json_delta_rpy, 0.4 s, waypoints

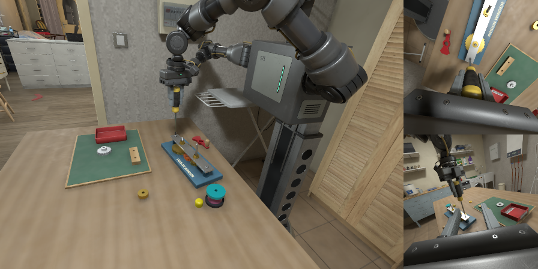R 477 -236 216, 45 89 -4, 89 -45 0, 46. L 515 -20 206, 0 0 -100, 94 35 0, 29. Base. Camera 673 699 462, -32 -82 -47, -94 32 8

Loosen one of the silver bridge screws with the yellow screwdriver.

{"right": {"position": {"x": -0.1, "y": -0.5, "z": -0.5}}, "left": {"position": {"x": 0.6, "y": -1.9, "z": -1.3}, "rotation": {"roll": 0.0, "pitch": -0.1, "yaw": -49.3}, "grip": 0.00}}
